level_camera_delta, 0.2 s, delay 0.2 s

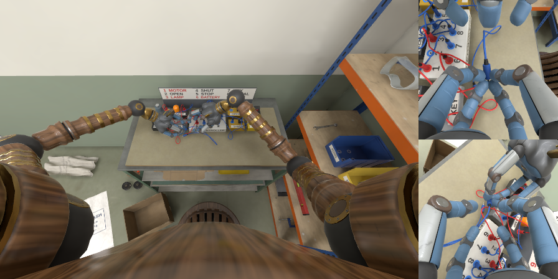R -77 703 506, -71 70 0, 0 0 100, 58, tips 0 -39 179, 39 0 179, 0 39 179, -39 0 179. L -164 772 507, 70 71 0, 50 -50 -71, 7, tips 0 17 177, 17 -3 177, 1 -10 173, -11 2 173. Base. Head 0 60. Camera 920, 0 87 50, 100 0 0

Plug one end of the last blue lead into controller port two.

R486514502497498502500t500499500i500501500m500500500r499500500 L500500500500500500493t500493496i490508495m499502498r502499498 B500500500 E501500
